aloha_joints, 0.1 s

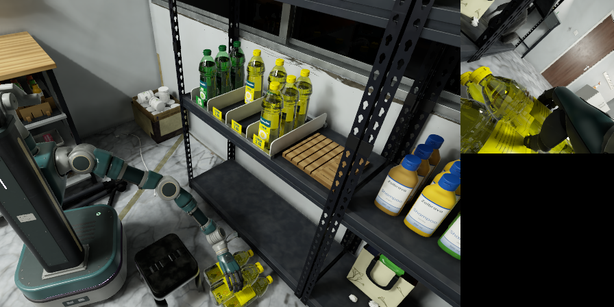R joints -21 61 -105 31 -57 40 -51, -317 -671 110, -50 3 -87, -83 -29 47, 64, tips 14 6 125, 21 85 126, 4 86 125, -12 87 122, -27 83 109. Torso joints 138. Base. Camera -890 -469 1360, 74 -22 -64, -27 -96 1
[-0.359, 1.064, -1.825, 0.547, -1.001, 0.699, -0.898, 0.67, 0.014, 0.006, 0.125, 0.021, 0.085, 0.126, 0.004, 0.086, 0.125, -0.012, 0.087, 0.122, -0.027, 0.083, 0.109, 0.138, 0.000, 0.000, 0.000]

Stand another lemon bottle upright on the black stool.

[-0.332, 1.199, -1.859, 0.730, -1.055, 0.657, -0.839, 0.52, 0.017, 0.046, 0.117, 0.020, 0.064, 0.123, 0.004, 0.075, 0.123, -0.013, 0.081, 0.122, -0.027, 0.083, 0.109, 0.138, 0.000, 0.000, -0.001]
